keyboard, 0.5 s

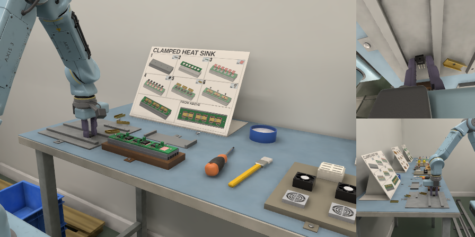R -278 321 909, 0 100 1, 56 -1 83, 20. Base. Camera 335, 0 28 96, 100 -2 0

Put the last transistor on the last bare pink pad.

> x9
